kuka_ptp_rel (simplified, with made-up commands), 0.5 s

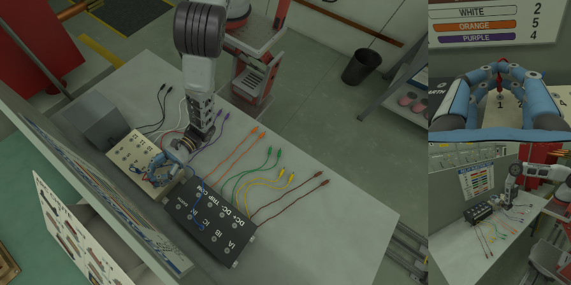R joints -27 80 100 27 -90 91, 818 210 131, 100 0 1, 0 -100 -2, 0, tips 18 -6 143, 18 3 142, -18 9 145, -18 -11 145. Torso joints 591. Base. Camera 862 500 830, -36 -28 -89, -64 77 1

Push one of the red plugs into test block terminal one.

PTP_REL {A1 0.03, A2 1.67, A3 -1.56, A4 -0.03, A5 -0.09, A6 0.05}
